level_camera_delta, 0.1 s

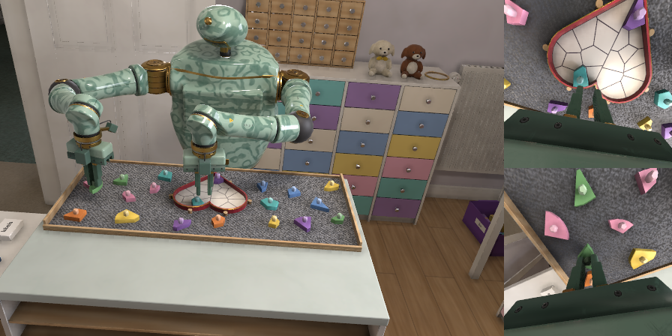R -398 659 1002, 0 100 0, 97 0 -26, 13. L -93 665 995, 0 100 0, 99 0 13, 20. Base. Camera 734, 3 51 86, 100 -6 0

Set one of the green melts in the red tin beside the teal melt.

R552496501500542500496 L540498487500454500500 B500500500
